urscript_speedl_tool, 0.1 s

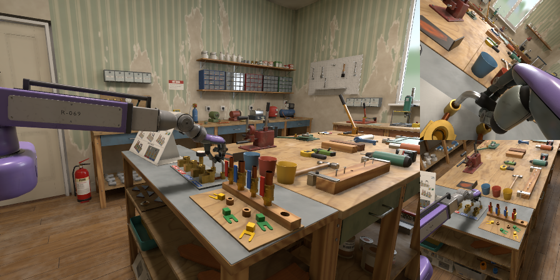R 36 239 877, 24 96 13, 84 -28 46, 17, tips 15 31 121, 23 63 123, 7 63 123, -8 29 64, -17 31 56. Base. Camera 323, 0 18 98, 100 0 0

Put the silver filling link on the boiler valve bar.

speedl(in_tool([0.000, 0.000, 0.000, 0.00, 0.00, 0.00]), a=5)
rq_move(206)
set_thumb([0.000, 0.000, 0.000])
set_index([0.000, 0.011, 0.000])
set_middle([0.000, 0.011, 0.000])
set_ring([0.000, 0.000, 0.000])
set_little([0.000, 0.000, 0.000])
set_base([0.000, 0.000, 0.00])
